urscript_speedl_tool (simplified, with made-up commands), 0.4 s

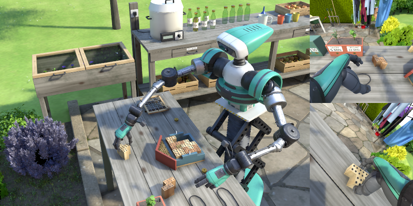R -221 1201 1510, 0 100 1, -82 0 -58, 59, tips 15 9 125, 24 84 126, 6 82 125, -10 40 66, -21 40 59. L 189 1117 1139, -34 81 47, 81 1 58, 73, tips 15 -2 124, 24 -90 125, 6 -91 125, -10 -40 66, -21 -39 60. Base. Camera 1263, -2 52 86, 100 4 0

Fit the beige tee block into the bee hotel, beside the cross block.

right: speedl(in_tool([0.000, 0.000, 0.000, 0.00, 0.00, 0.00]), a=5)
right: rq_move(144)
right: set_thumb([0.000, 0.011, 0.000])
right: set_index([-0.001, -0.008, 0.000])
right: set_middle([0.000, -0.006, -0.001])
right: set_ring([0.000, 0.000, 0.000])
right: set_little([0.000, 0.000, 0.000])
left: speedl(in_tool([0.000, 0.000, 0.000, 0.00, 0.00, 0.00]), a=5)
left: rq_move(59)
left: set_thumb([0.000, 0.000, 0.000])
left: set_index([0.000, 0.000, 0.000])
left: set_middle([0.000, 0.000, 0.000])
left: set_ring([0.000, 0.000, 0.000])
left: set_little([0.000, 0.000, 0.000])
set_base([0.000, 0.000, 0.000])
